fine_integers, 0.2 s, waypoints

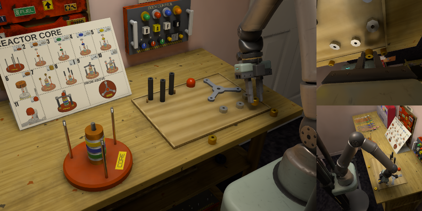R 352 -129 911, -46 11 -88, -24 -97 0, 23. Base. Camera -211 582 1479, 70 -42 -58, -51 -86 1
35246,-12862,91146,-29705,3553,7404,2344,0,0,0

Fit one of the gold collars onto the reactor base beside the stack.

36685,-3546,95215,-29713,3551,7381,1285,4,-52,0
